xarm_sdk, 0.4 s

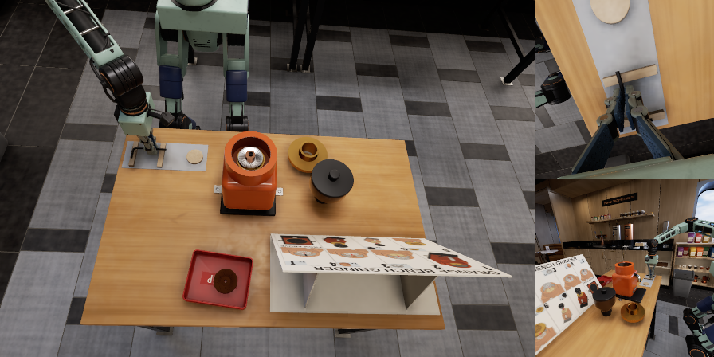R 488 -90 22, 0 0 -100, 100 0 0, 4. Base. Camera 1004 183 850, -46 6 -89, -1 100 8
arm.set_servo_cartesian([488.3, -89.9, 21.5, 180.0, 0.3, 90.1])
arm.set_gripper_position(25)
base.move(0.0, 0.0, 0.0)

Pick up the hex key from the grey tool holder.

arm.set_servo_cartesian([492.2, -83.3, 67.8, 182.3, -1.9, 87.2])
arm.set_gripper_position(0)
base.move(0.1, 0.0, 0.0)
